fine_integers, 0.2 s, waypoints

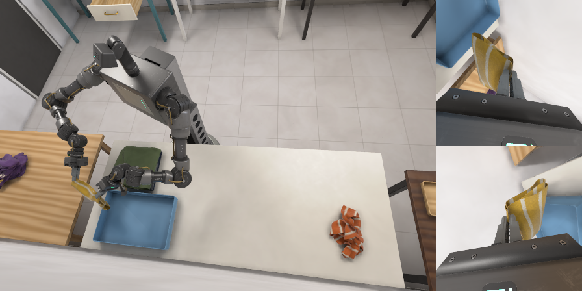R 637 -120 1074, 82 36 -44, -47 1 -88, 4. L 635 69 1075, 81 -39 -44, 47 -1 88, 5. Base. Camera 475 896 2270, -30 -32 -90, -53 84 -12
63746,-11951,107399,-16125,13066,-5991,423,63529,6895,107525,16427,12683,5790,465,0,0,0

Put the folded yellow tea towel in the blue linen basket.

63647,-11988,107409,-16140,13054,-6003,0,63464,6892,107542,16416,12683,5798,653,1029,44,926
